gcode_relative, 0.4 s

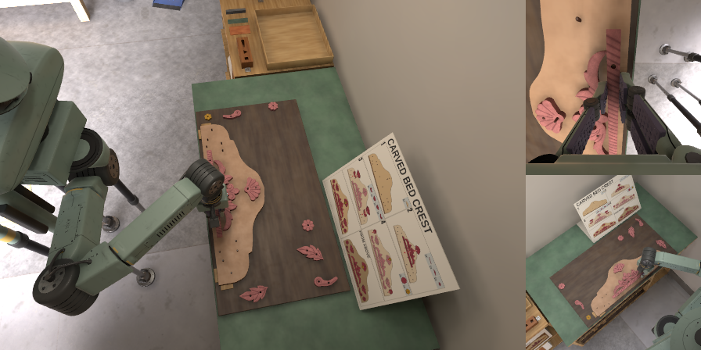R 571 -86 75, 1 0 -100, -98 -20 -1, 15. Base. Camera 692 -415 1004, 2 45 -90, 100 2 3

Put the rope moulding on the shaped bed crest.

G91 G1 X-5.1 Y-2.2 Z-8.2 A0.0 B0.0 C0.0 S0.0
